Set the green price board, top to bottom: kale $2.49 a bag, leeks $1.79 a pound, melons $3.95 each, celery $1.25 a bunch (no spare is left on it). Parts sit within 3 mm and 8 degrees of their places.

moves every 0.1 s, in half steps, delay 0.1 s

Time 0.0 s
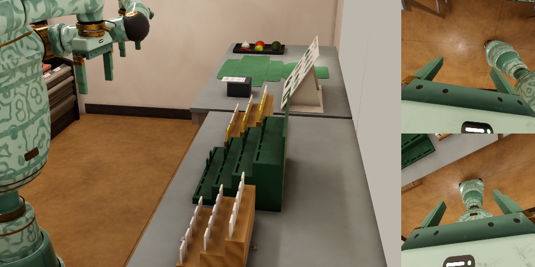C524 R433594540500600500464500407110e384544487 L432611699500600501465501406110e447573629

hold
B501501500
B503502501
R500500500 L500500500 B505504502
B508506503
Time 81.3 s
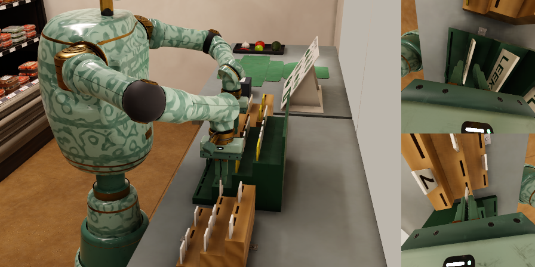C524 R512665543500600500402500520004e469586491 L524668639499600500598501481024e508602709

R510464586 L499476549
R510470591 L500490555
R510476591 L500502557
R510480591 L500508555500500500500
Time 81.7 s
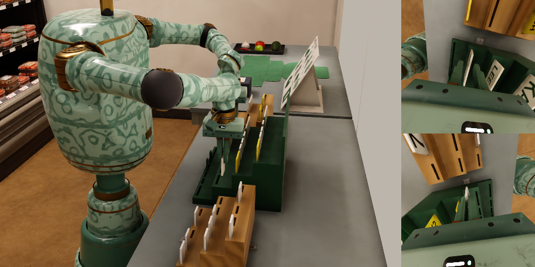C524 R514657560499600499402500520004e479583501 L524663649499600500598501481024e503598717

R510482592 L498514556
R509482593 L498516556
R509484593 L500518555
R509486593 L500518555
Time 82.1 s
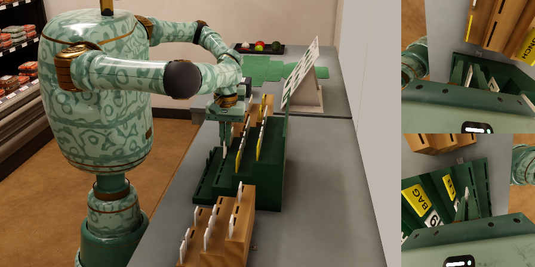C524 R517653580499600499402499521004e489582517 L524666661499600500598500481024e495597726

R509490593 L500520555499500498500
R510496592 L500524551
R510510591 L499530545
R509528580 L500534538
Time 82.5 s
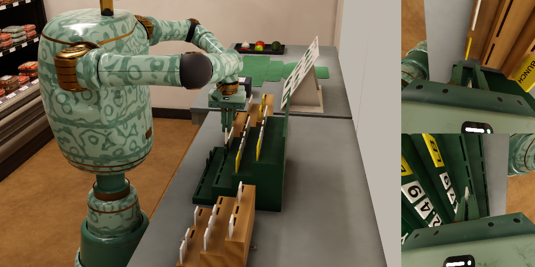C524 R519651601499600499402499520004e495582535 L524670673500600499598500481024e487596732

R506552550 L499528522
R502568519 L498518505
R500562500
R499546498
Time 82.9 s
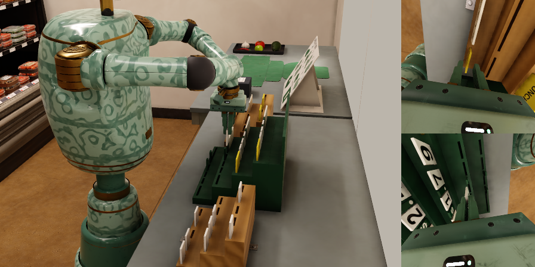C524 R521661613499600499402500520004e496589547 L524677679500600499598500481024e485597734

R500526500 L500498500
R499514498
R499504498
hold
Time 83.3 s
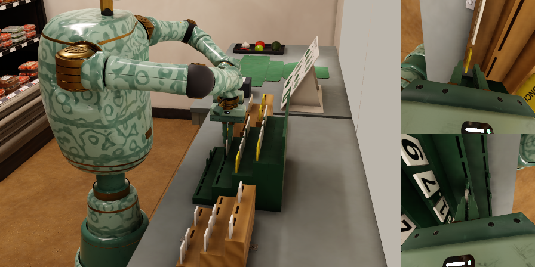C524 R521668612500600499402500520004e496593548 L524677678500600499598500481024e485597734

hold
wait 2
R496502500
R492506502
R492508502
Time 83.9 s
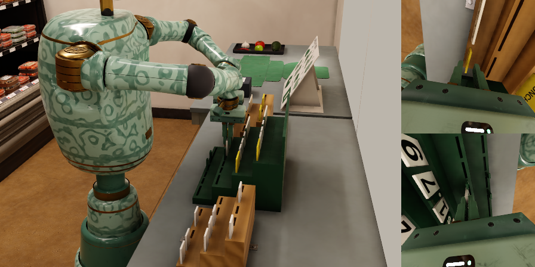C524 R521669612500600499402500520004e496594548 L524677678500600499598500481024e485597734

R496508502
R500510500
R500512500
R499512498
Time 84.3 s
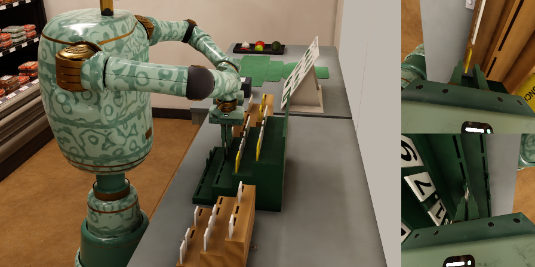C524 R520671613500600499402500520004e496595548 L524677678500600499598500481024e485597734

R499514498
R499512498
R498506501
R498502501
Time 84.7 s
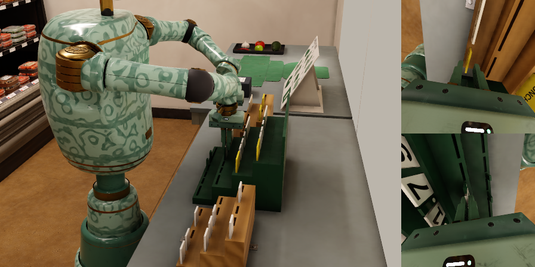C524 R520674612500600499402500520004e496597549 L524677678500600499598500481024e485597734

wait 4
R499500498
hold
hold
hold
R498500501500500500520
hold
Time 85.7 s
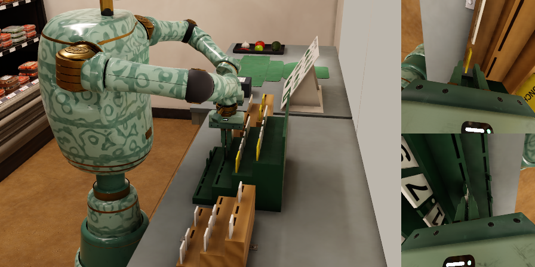C524 R520674612500600499402500520004e495597549 L524677678500600499598500481024e485597734

hold
R499498498
R499496498
R500492500
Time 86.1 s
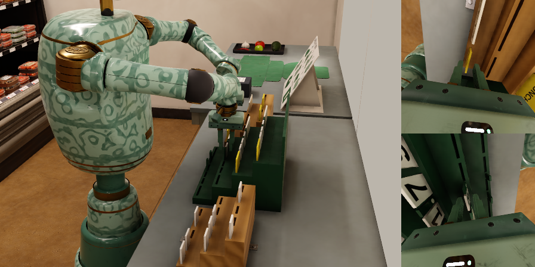C524 R520674612500600499402500520024e495597549 L524677678500600499598500481024e485597734

R500480500
R498466496
R499452483e502476477
R497442466
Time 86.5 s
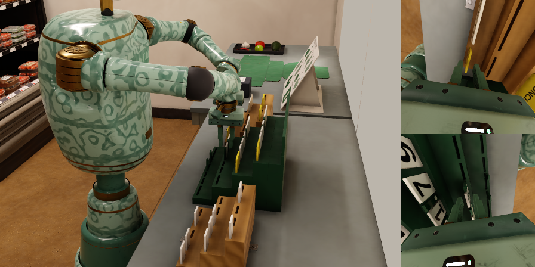C524 R520670612500600499402500520024e496594548 L524677678500600499598500481024e485597734

R500442443
R498450417
R497462400500500500500
R496474393
